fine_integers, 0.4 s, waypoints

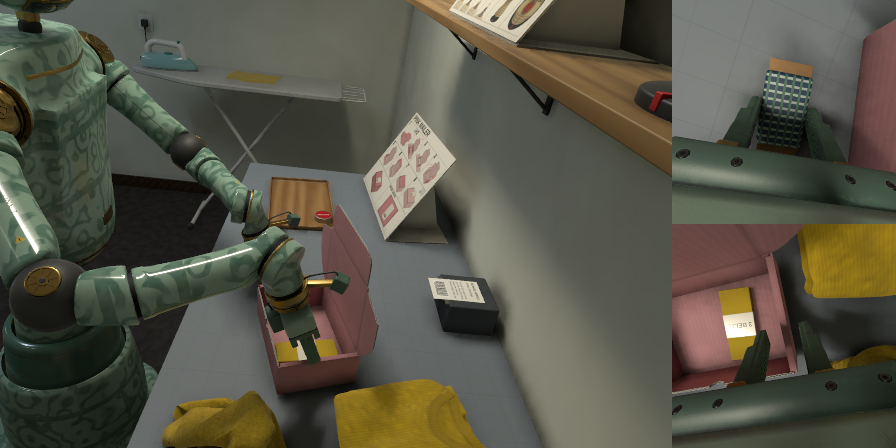R 589 -370 104, 34 7 -94, 19 -98 0, 34. L 539 -60 17, 37 2 -93, 4 -100 -1, 50. Base. Camera 508 -962 695, 14 86 -49, 99 -10 11
58944,-37000,10398,-30466,-2996,-5374,3424,53853,-5954,1739,-30681,-516,-5965,5019,0,0,0

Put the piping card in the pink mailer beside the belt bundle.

59557,-36844,6433,-30475,-3004,-5370,3424,53852,-5987,1728,-30677,-515,-5966,3928,24,-31,-7
